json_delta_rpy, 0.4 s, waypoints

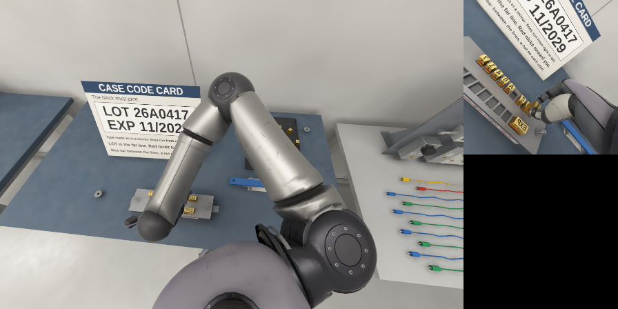R 318 52 95, 1 -1 -100, 87 -50 1, 2, tips 13 29 105, 13 50 106, 6 37 55, -8 35 49. Base. Head -25 59. Camera 112 -28 641, 46 -21 -86, -42 -91 0

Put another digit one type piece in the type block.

{"arm": {"position": {"x": -11.9, "y": 27.6, "z": -11.8}, "rotation": {"roll": 0.2, "pitch": 0.1, "yaw": -0.1}, "grip": 0.00, "thumb": {"thumb_x": 0.8, "thumb_y": 8.1, "thumb_z": -2.1}, "index": {"index_x": 1.1, "index_y": -8.1, "index_z": -2.4}, "middle": {"middle_x": 0.0, "middle_y": 0.0, "middle_z": -0.1}, "ring": {"ring_x": 0.0, "ring_y": 0.0, "ring_z": -0.1}}, "base": {"forward": 0.1, "left": 0.0, "turn_left": 0.0}}
